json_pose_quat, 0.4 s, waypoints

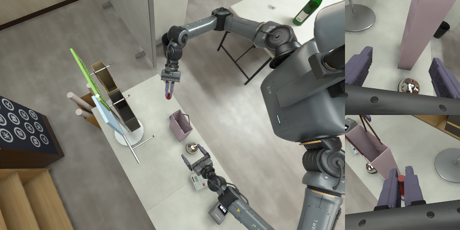R 512 -177 338, 19 78 -60, 97 -24 0, 12. L 426 127 241, 35 -78 -52, -91 -42 0, 94. Base. Camera 593 184 1186, -10 -28 -96, -99 14 6
{"right": {"position": [0.512, -0.177, 0.338], "rotation": [0.275, -0.703, -0.553, -0.351], "gripper": 0.012}, "left": {"position": [0.426, 0.127, 0.241], "rotation": [0.265, 0.735, -0.471, 0.409], "gripper": 0.094}, "base": [0.000, 0.000, 0.000]}

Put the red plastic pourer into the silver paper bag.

{"right": {"position": [0.485, -0.097, 0.369], "rotation": [0.327, -0.612, -0.652, -0.306], "gripper": 0.009}, "left": {"position": [0.425, 0.127, 0.241], "rotation": [0.266, 0.735, -0.471, 0.409]}}
